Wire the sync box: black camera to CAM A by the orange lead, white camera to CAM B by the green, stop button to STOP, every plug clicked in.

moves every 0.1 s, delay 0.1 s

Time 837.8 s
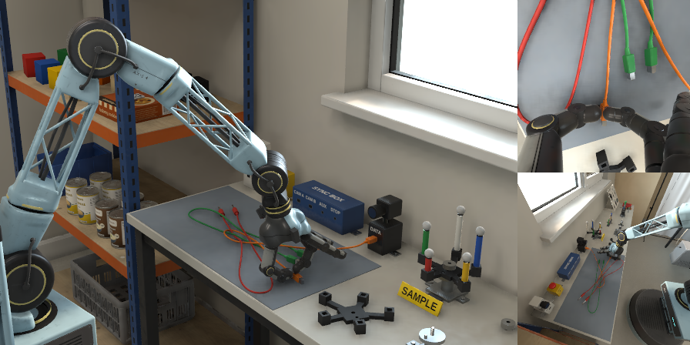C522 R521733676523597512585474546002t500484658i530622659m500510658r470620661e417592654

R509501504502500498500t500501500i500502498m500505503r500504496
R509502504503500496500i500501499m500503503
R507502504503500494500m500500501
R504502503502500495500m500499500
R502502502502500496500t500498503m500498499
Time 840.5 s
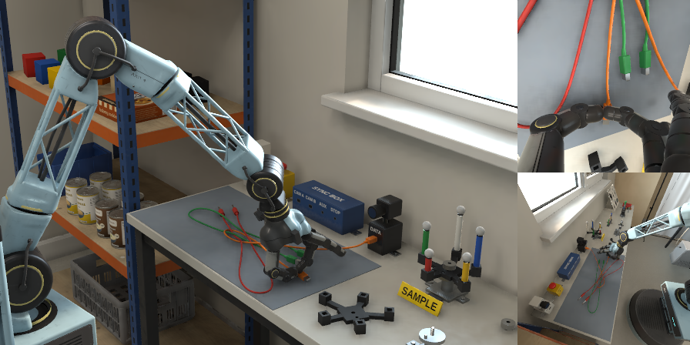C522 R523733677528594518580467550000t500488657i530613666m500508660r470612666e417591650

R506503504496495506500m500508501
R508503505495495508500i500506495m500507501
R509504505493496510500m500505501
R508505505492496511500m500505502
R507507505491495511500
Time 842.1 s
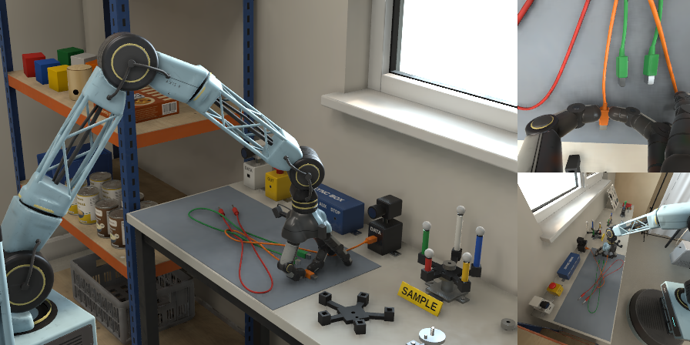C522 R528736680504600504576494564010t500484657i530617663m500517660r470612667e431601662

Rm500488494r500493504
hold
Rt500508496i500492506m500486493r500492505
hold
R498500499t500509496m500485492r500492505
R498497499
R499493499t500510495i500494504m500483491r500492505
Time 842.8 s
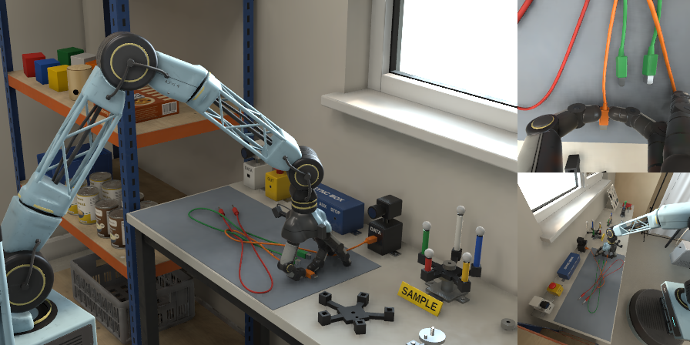C522 R528735680505600504576493564009t500484657i530615665m500517659r470609669e431601661

R500489499
R500484500t500511494i500496502m500482490r500494503
R500480500i500495503
R500482500i500494503r500497501
R500488500i500494503r500496501
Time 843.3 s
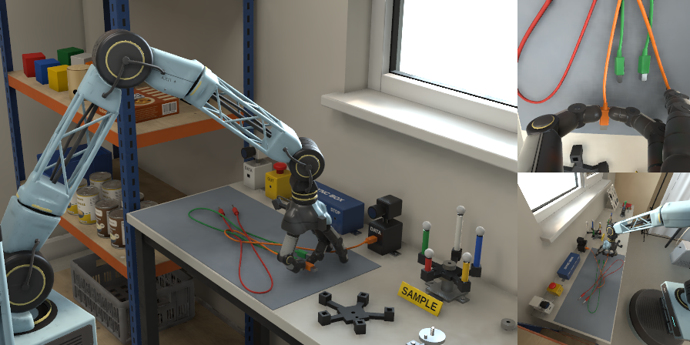C522 R528729680504600503576495564009t500485657i530606671m500517659r470599675e428599660

R500494500
Ri500495502r500498501
Ri500495502
Ri500495502
hold
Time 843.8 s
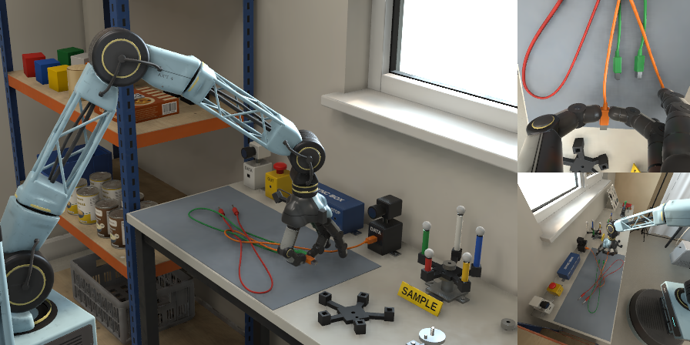C522 R528726680504600503576495564009t500485657i530598675m500517659r470595676e427598660

R500498501500499499500
R499494502501498498500
R497489506502495495500
R495485510503492491500
R493483516504488486500
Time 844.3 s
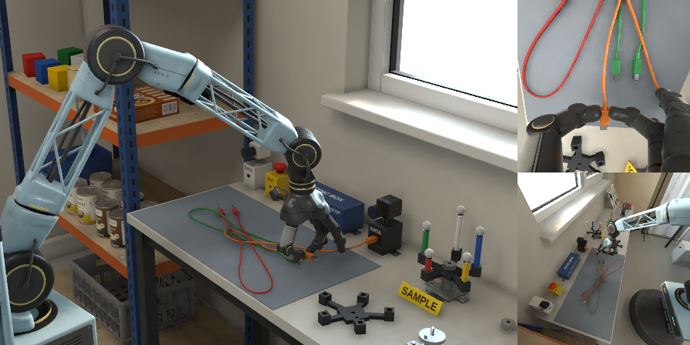C522 R527723682508600505573490568009t500485657i530595676m500517659r470595676e425597658

R491483520505484483500
R489485526505481481500
R488487530504479480500
R487490534503478480500
R487493537501477482500
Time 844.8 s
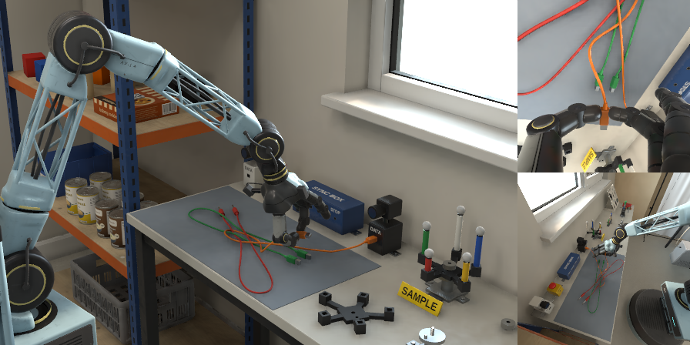C522 R523715694534592519543467584009t500485657i530595676m500517659r470595676e410589650

R487496541499477484500
R487498545498476486500
R487499547496475489500
R489501548493474492500
R489503550490474495500
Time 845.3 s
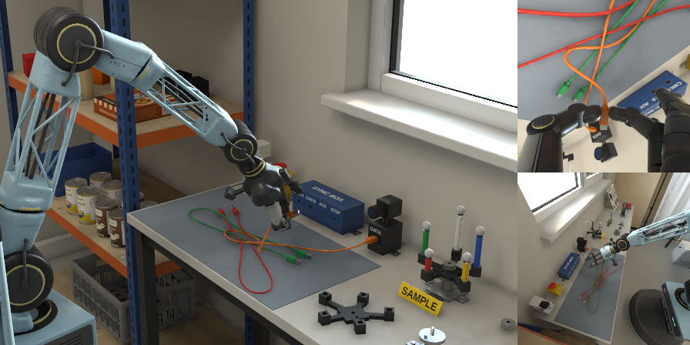C522 R517714716545584532496466594009t500485657i530595676m500517659r470595676e405587648

R490504550488474499500
R492505548487475503500e519512525
R495507545486477506500
R496510542485479509500
R498511539484480511500
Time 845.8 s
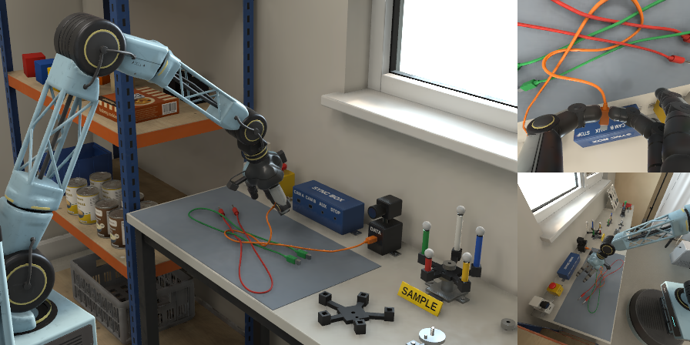C522 R513716740529591528456486589009t500485657i530595676m500517659r470595676e413592658

R501512535484481513500
R503514533484482513500
R505516529486485512500
R506516523489489510500
R506513516493493507500
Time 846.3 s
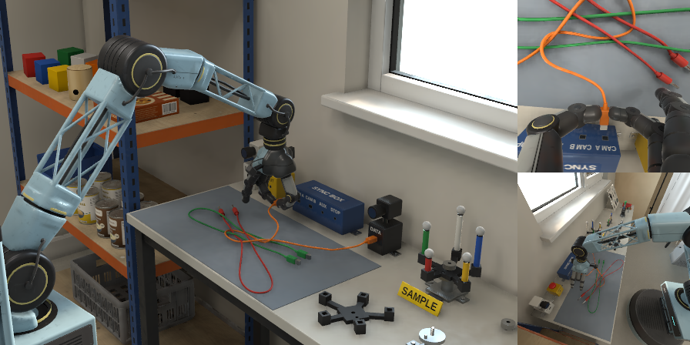C522 R513723756503600507433497574009t500485657i530595676m500517659r470595676e431607676

R505509509497496504500
R503505505499498502500
hold
hold
hold
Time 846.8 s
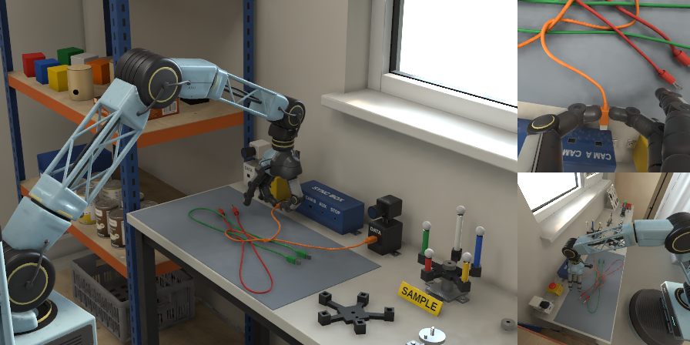C522 R514727759497600502429496570009t500485657i530595676m500517659r470595676e439616683

hold
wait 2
R503501501
R506501504
R510502507499501500500
R512501508498501500500
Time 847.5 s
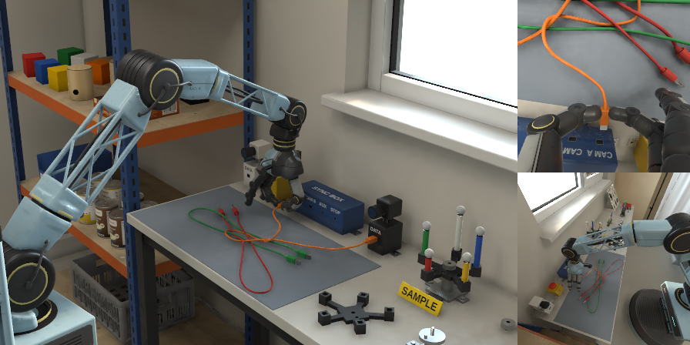C522 R516727760497600503429496570009t500485657i530595676m500517659r470595676e439617683

R512502508
R510501507
R507500506
R505500504500500499500
R502500502
